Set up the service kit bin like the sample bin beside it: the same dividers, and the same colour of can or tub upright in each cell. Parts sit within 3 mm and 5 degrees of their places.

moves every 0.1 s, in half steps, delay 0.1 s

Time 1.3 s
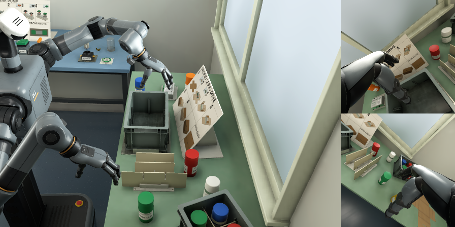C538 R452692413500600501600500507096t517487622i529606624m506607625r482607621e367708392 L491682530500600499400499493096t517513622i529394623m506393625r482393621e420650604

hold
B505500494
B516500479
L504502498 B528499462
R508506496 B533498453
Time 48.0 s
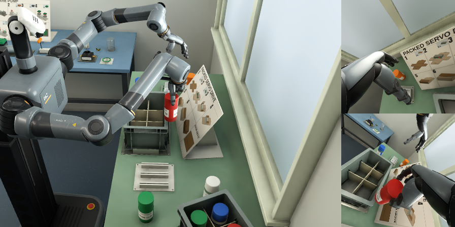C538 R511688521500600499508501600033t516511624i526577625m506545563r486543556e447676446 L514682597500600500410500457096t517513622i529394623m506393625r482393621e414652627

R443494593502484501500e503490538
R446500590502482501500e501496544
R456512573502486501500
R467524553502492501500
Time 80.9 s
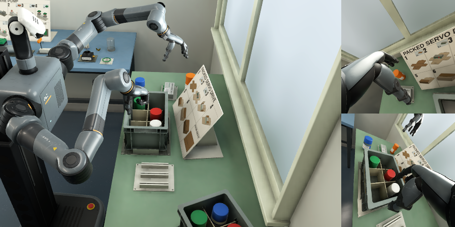C538 R474701512500600501566499575049t517502623i528590625m506544575r487540566e432686412 L514682598500600500410500457096t517513622i529394623m506393625r482393621e414653627

R502516394499496502500
R500518393499496502500
R501516396497494501500
R502516394497494501500
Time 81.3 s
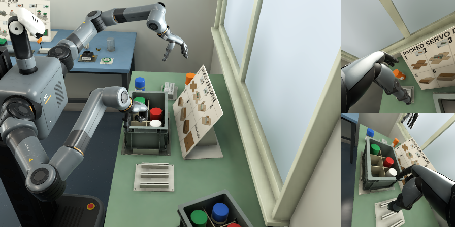C538 R474704488500600501563499578049t517502623i528590625m506544575r487540566e415685396 L514682597500600500410500457096t517513622i529394623m506393625r482393621e414652627

R501516396499496502500
R502516394499496502500
R502516394499496502500
R501514396497496501500
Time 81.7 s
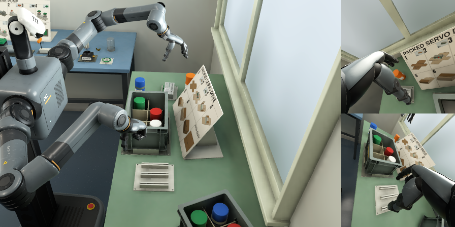C538 R475708465500600500560500580049t517502623i528590625m506544575r487540566e396681386 L514682597500600500410500457096t517513622i529394623m506393625r482393621e414652627

R502514394497494501500
R502516394499494502500
R502516394499496502500
R502514394499496502500e468482497
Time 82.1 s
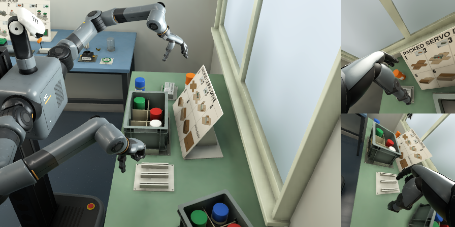C538 R475711441500600500557500582049t517502623i528590625m506544575r487540566e383675383 L514682598500600500410500457096t517513622i529394623m506393625r482393621e414652627

R502514394499494502500e477488499
R501514396497494501500
R502514394497496501500
R502514394499496502500
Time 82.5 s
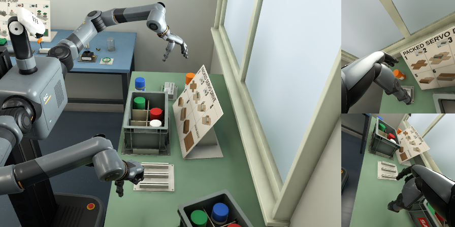C538 R475714418500600500553500585049t517502623i528590625m506544575r487540566e377673383 L514682598500600500410500457096t517513622i529394623m506393625r482393621e414652627

R501516396499496502500
R502516399497496501500
R503514406498496499500
R503510427498496499500
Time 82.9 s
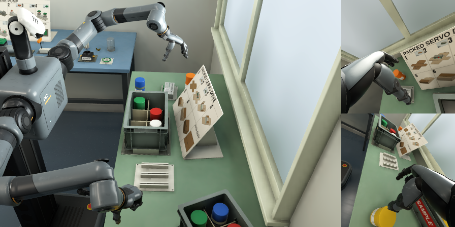C538 R475717395500600500551500586049t517502623i528590625m506544575r487540566e378678383 L514682597500600500410500457096t517513622i529394623m506393625r482393621e414652627

R501506452
R501504472499498502500
R500502485
R501500494
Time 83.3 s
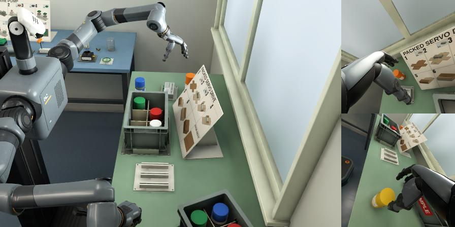C538 R475719383500600501549500587049t517502623i528590625m506544575r487540566e382681383 L514682597500600500410500457096t517513622i529394623m506393625r482393621e414652627

R499500497
hold
hold
R502516501e500500500
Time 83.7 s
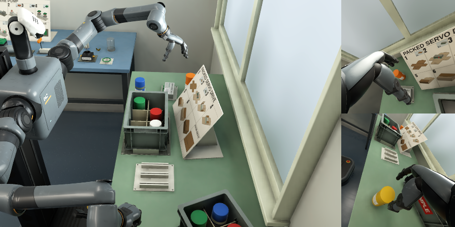C538 R475719382500600500548500587049t517502623i528590625m506544575r487540566e383681383 L514682597500600500410500457096t517513622i529394623m506393625r482393621e414652627

R503532499e500502500
R502540496e497512501
R502538496
R501536498
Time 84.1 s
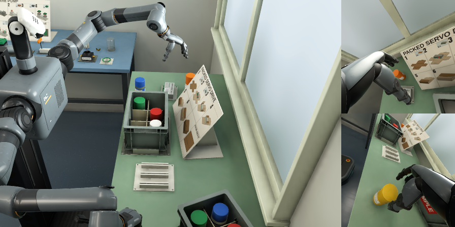C538 R476726381500600500549500587049t517502623i528590625m506544575r487540566e383682383 L514682598500600500410500457096t517513622i529394623m506393625r482393621e414652627

R500532500t500503500i500497500
R500530500t500509500i499492500
R500526500t500513500i499488500
R500514500t500512500i499488500
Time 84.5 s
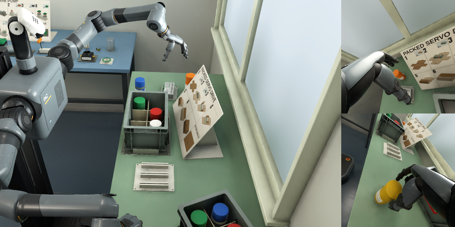C538 R476733381500600500548500587040t517508623i527585625m506544575r487540566e383686384 L514682597500600500410500457096t517513622i529394623m506393625r482393621e414652627

Rt501503500i500497500
Rt502516499i499485498m500500498r500501498
Rt503530494i498472493m500500497r500500497
Rt503537491i497466490m500500497r500500497
Rm500500497r500500497
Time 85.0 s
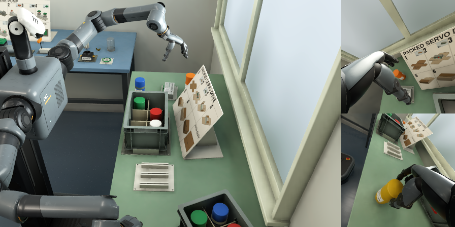C538 R476734381500600500549500587033t516513624i526579625m506544573r487540564e383686384 L514682597500600500410500457096t517513622i529394623m506393625r482393621e414652627

Rt506538490i497463488m500500497r500500497
Rt507536491i497465489m500500497r500500497
R500498500t508531493i498469492m500500497r500500497
R500480500t508528494i498472493m500500497
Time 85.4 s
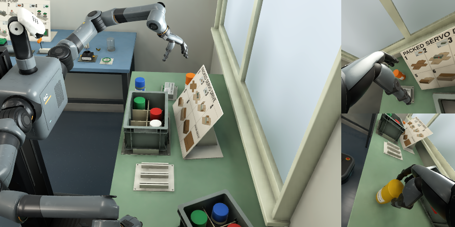C538 R476734381500600500549500587031t513514623i526579625m506544569r487540561e383686384 L514682597500600500410500457096t517513622i529394623m506393625r482393621e414652627

R500456504498502499500t508525495i498474494m500500497r500501498
R498432519t506524496i498476495m500500497r500501498
R497418538500502500500t505523496i498477495
R498420560500504500500m500501498r500501499e484460496
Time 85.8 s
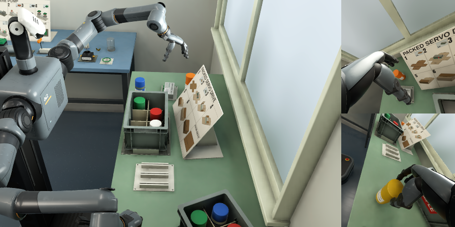C538 R476726383500600499549501587032t516513624i526579625m506544565r487541558e382683383 L514682597500600500410500457096t517513622i529394623m506393625r482393621e414652627

R499434578500506500500e484458497
R499448589500506500500e483462499
R498460592502506501500t504526495i498474494r500501499e487468501
R498466597503506499500t505527495i498473494
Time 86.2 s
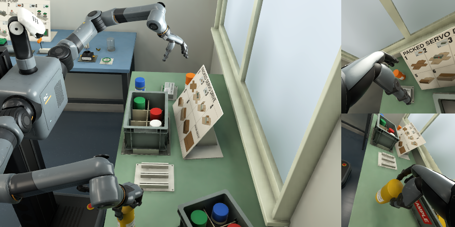C538 R476711399500600499553501585033t516513624i527579625m506545563r487542557e378674383 L514682597500600500410500457096t517513622i529394623m506393625r482393621e414652627

R498472601501506498500
R499474600501506498500
R499476600502506501500t504527495
R499476600502506501500
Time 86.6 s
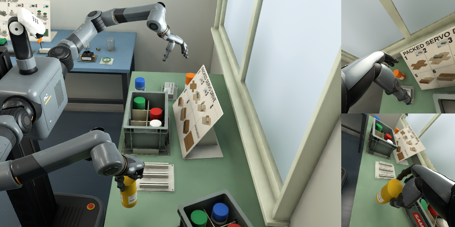C538 R475705420500600499557501582033t516513624i527579625m506545563r486543556e378670383 L514682597500600500410500457096t517513622i529394623m506393625r482393621e414652627

R499476600501506498500
R498476601501506498500
R499476600501506498500
R499476600
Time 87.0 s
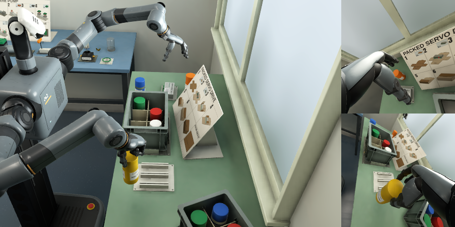C538 R475700443499600499561501580033t515513624i527579625m506545563r486543556e385672384 L514682597500600500410500457096t517513622i529394623m506393625r482393621e414652627

R499476600503504499500
R499476600503506499500
R497476599501506498500
R497474599501506498500
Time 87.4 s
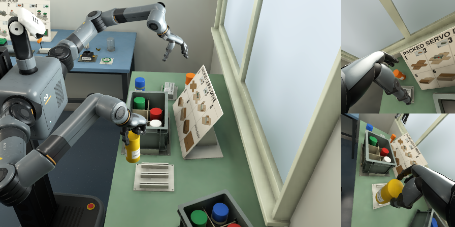C538 R475695465500600499563501577032t515513624i527579625m506545563r486543556e399676387 L514682597500600500410500457096t517513622i529394623m506393625r482393621e414652627

R499474600503506499500
R499476600503506499500
R499478600501506498500
R497478599500506500500
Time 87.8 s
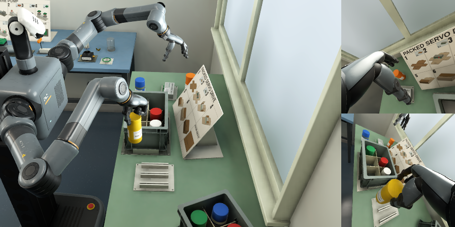C538 R475690487500600499567501574032t515513624i527579625m506545563r486543556e417677397 L514682597500600500410500457096t517513622i529394623m506393625r482393621e414652627

R496480601502506501500t506526495i498474494
R498488601503508499500
R498498597503508499500
R498510577
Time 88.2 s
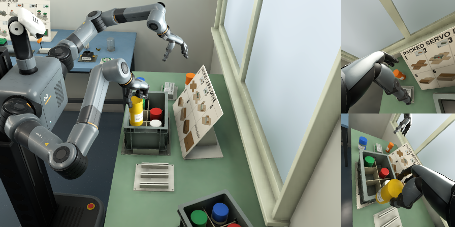C538 R475687507499600499570501571033t516513624i527579625m506545563r486543556e433675412 L514682597500600500410500457096t517513622i529394623m506393625r482393621e414652627

R497520553501504498500t504527495i497473494
R497522527
R499516508
R500510500
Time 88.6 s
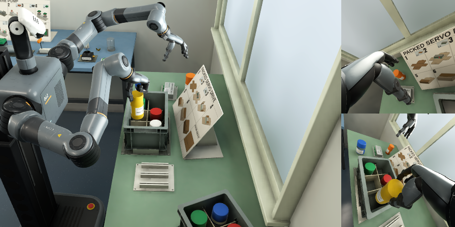C538 R475691522500600499573501568033t517513624i527580625m506545563r486543556e440675422 L514682598500600500410500457096t517513622i529394623m506393625r482393621e414652627

hold
R498500499
hold
hold
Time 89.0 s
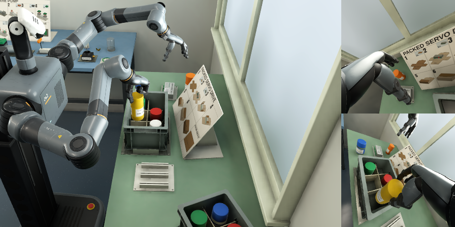C538 R475693522500600499573500568033t516513624i527579625m506545563r486543556e439676422 L514682597500600500410500457096t517513622i529394623m506393625r482393621e414652627

hold
R496512498
R494528499
R496542500
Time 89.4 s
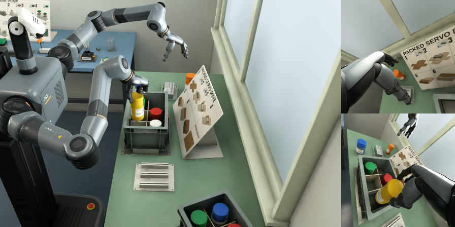C538 R474694522500600499573500568033t516513624i527579625m506545563r486543556e439676421 L514682597500600500410500457096t517513622i529394623m506393625r482393621e414652627

R496552498e492520488
R498562499502500501500
R498568499
R497568501
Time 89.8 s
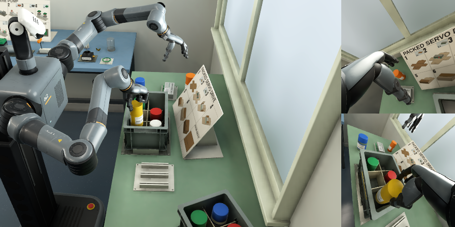C538 R474705522500600499573500568033t516513624i527579625m506545563r486543556e438682419 L514682598500600500410500457096t517513622i529394623m506393625r482393621e414652627

R499568502
R499568502
R498562499
R498544499
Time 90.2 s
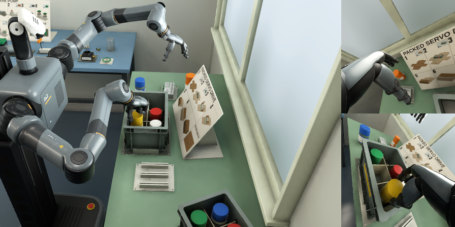C538 R474721522500600499573501568033t516513624i527579625m506545563r486543556e436690418 L514682598500600500410500457096t517513622i529394623m506393625r482393621e414652627

R498528499
R497520501
R499514502
R500508500
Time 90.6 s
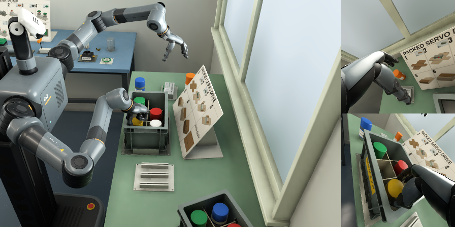C538 R474729522500600499573500568033t516513624i527579625m506545563r486543556e434694418 L514682597500600500410500457096t517513622i529394623m506393625r482393621e414652627

R501504498
hold
R498500499
hold
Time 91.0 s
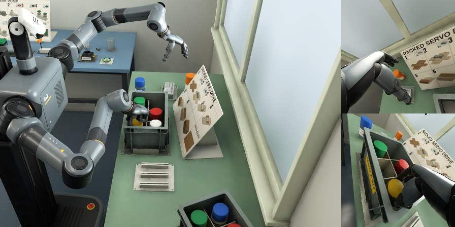C538 R474731522500600499573500568033t516513624i527579625m506545563r486543556e434695418 L514682597500600500410500457096t517513622i529394623m506393625r482393621e414652627

hold
Rt504520497i498480496
Rt501507499i499493499
Rt500499500i500501500
Rt500499500i500501500
R500498500t500498500i500501500
Rt500498500i500501500
Rt500496500i500503500
Rt500497500
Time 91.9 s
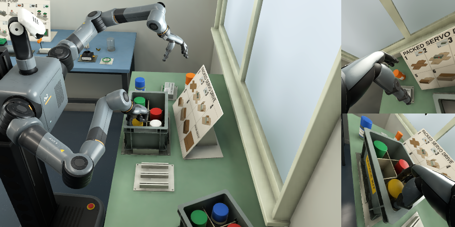C538 R474731522500600499573500568038t516510623i527584625m506545563r486543556e434695418 L514682598500600500410500457096t517513622i529394623m506393625r482393621e414652627

Rt500497500m500500501r500500501
Rt500498500i500499500
Rt500498500
Lm500507500r500502500
Rt500498500 Lm500533495r502520501
Lm500555474r504551488
Li500501500m500550458r505561459
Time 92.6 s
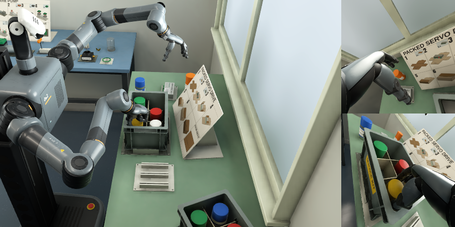C538 R474731522500600499573500568041t517507624i527584625m506545564r486543557e434695418 L514682598500600500410500457096t517513622i529394623m506406624r483400622e414652627

Lm500526462r503541450
Rt500499499 Lm500508479
hold
Rt499498499 Lm500501495r500500494
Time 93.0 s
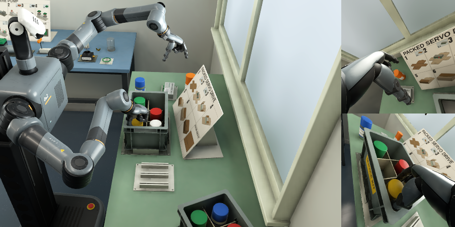C538 R474731522500600499573501568041t517507624i527584625m506545564r486543557e434695418 L514682598500600500410500457071t517513622i529395624m506456580r487460573e414652627

R498496499 L497502501t500497501i499508502r500499496
R499480497 L486510507500494500500t500492502i499510502
R499458497 L470522515500488500500t500488502i499508501
R499430497e511460500 L451534527500484500500t500493501i500504500
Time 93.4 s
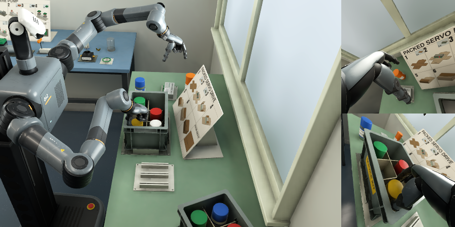C538 R474729522500600499573500568041t517508623i527584625m506545564r486543557e434694418 L513683598500600500411500455064t517510623i528402625m506456575r487459567e412652628

R501412498t500500501m500499503r500499503e514448504 L438544534500480500500t500496500i500503500
R502404494t500502501m500499507r500498506 L432550538500476500500t500497500i500504500
R508404486t501503501m500499507r500498507 L429554539500474500500
R520412469m500500506r500499505 L429554539500474500500r500500499
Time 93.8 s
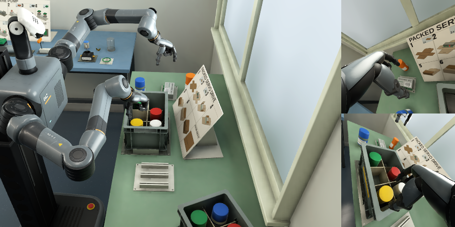C538 R474714522500600500573500568042t516506623i527584625m506545566r487542559e436685418 L502691604500600500417500444053t517501624i528407625m506456575r487459567e400652632

R530426450m500500504r500499504 L430552537500476500500t500489501i499510501m500500498r500500498
R540460432t500501500 L430552537499476502500t499500500i500499500m500499500r500501500
R546492424 L430552537499474502500t500494500i500507500m500500499r500500499
R542514431m500500501 L430554537501474503500t500504499i501496499m500500501r500500501
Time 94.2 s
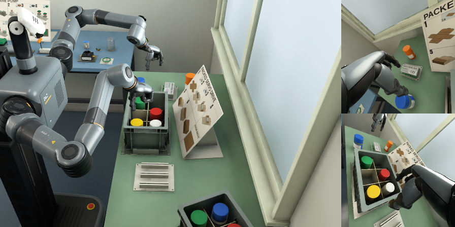C538 R480696512500600500573500568039t517508624i527584625m506544574r487540566e434678413 L485704614501600500431500427043t517494625i527414626m506456574r487460566e385650633

R533520449 L434552537501476503500t500499500i500502500m500501500r500500499
R520518467 L442546534500480500500t500504499i501495499m500500501r500500501
R510512482 L451536527500484500500i500497500
R506506492 L466524518500488500500e477500497
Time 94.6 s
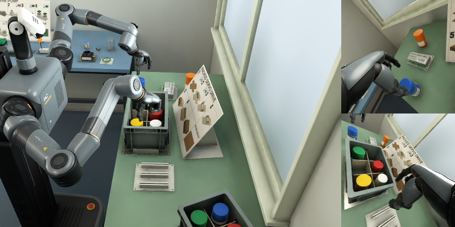C538 R487699500500600500573500568038t517509624i527584625m506544575r487540566e429680407 L470716622500600500446500416045t517496624i527413625m506457575r487460566e374647632

R502502494 L480514511499492502500i500499500
R502502496 L491506505
L496504505
hold
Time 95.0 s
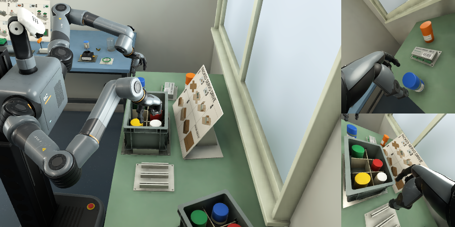C538 R488700498500600500573500568038t517509624i527584625m506544575r487540566e428680406 L465719625500600500451500413049t517498623i528410625m506456575r487460567e371647631

hold
hold
L503516499
L503532499501498498500
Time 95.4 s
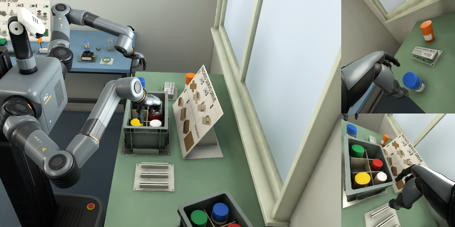C538 R488700498500600500573500568038t517509624i527584625m506544575r487540566e428680406 L465720625500600500451500413049t517498623i528410625m506456575r487460567e371647631

L504538500
L504538500
L500536500
L498532499t500496500i500503500
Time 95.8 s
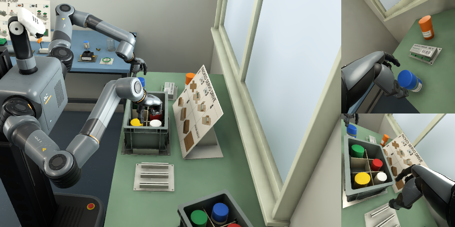C538 R488700498500600500573500568038t517509624i527584625m506544575r487540566e428680406 L466727625500600500452500412049t517498623i528410625m506456575r487460567e374647632

L498528499t500491500i499508500
L500526500t500487500i499512500
L500516500t500488500i499512500
Lt500496500i500504500m500500499
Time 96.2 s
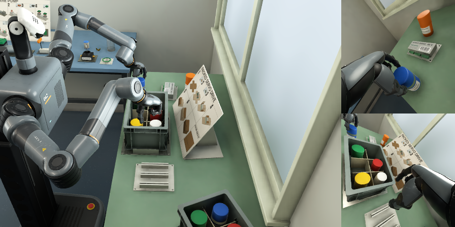C538 R488700498500600500573500568038t517509624i527584625m506544575r487540566e428680406 L466734625501600500452500412037t517490623i527418625m506456575r487460567e377648632

Lt501486499i499513498m500500497r500500498
Lt503472495i498526494r500500497
Lt503464491i497533490m500500497r500500497
Lm500500497r500500497
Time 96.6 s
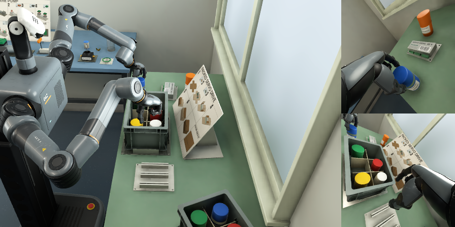C538 R488700498500600500573500568038t517509624i527584625m506544575r487540566e428680406 L465735625501600500452500412030t515486623i526422625m506456572r487460565e377648632

Lt506464491i497534489m500500497r500500497
Lt507469493i497531491m500500497r500500497
L500496500t508475495i498525494m500500497r500500497
L500478500t507479496i498521495m500500497r500500497
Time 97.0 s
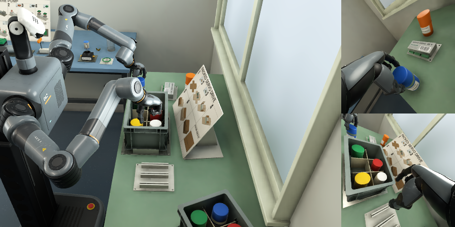C538 R488700498500600500573500568038t517509624i527584625m506544575r487540566e428680406 L465735625501600500452500412029t513485623i526422625m506456568r487459561e377648632

L503454499t506481497i498519496m500500497
L502428494t504483498i498517497m500500497r500499498
L504408491
L508402482m500499498r500499499e486502498
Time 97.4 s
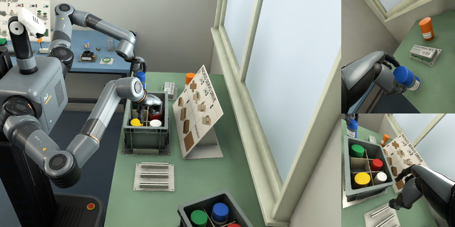C538 R488700498500600500573500568038t517509624i527584625m506544575r487540566e428680406 L466723625501600500452500412031t516486624i526422625m506456565r487459558e374647631

L513402471t503480497i498519496r500499499e501508503
L521410457t503478496i498520496r500499499
L528420445499502502500i498521495r500499499
L533430432t504477496i498522495
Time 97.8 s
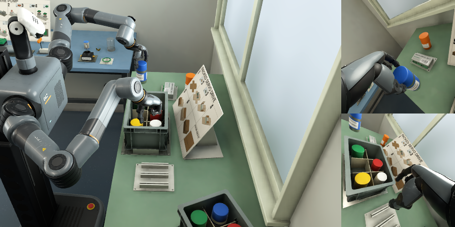C538 R488700498500600500573500568038t517509624i527584625m506544575r487540566e428680406 L468704619501600500452500412031t516486624i526422625m506455563r487458557e374647632

L536444422
L539456414500502500500
L543466410
L544476408
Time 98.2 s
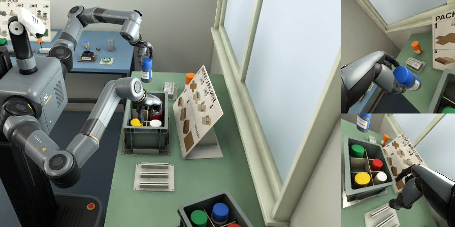C538 R488700498500600500573500568038t517509624i527584625m506544575r487540566e428680406 L477691600500600500450500413031t516486624i526422625m506455563r486457556e391649633

L544484408e603508472
L542490407501502498500
L539498408
L531512426500502500500e567498459
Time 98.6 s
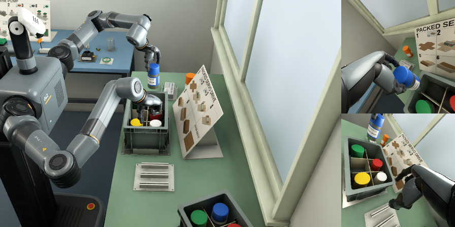C538 R488700498500600500573500568038t517509624i527584625m506544575r487540566e428680406 L487687579500600500449501414031t516486624i526422625m506455563r486457556e414652626

L523524451e541494470
L511522474
L502518490
L498510499
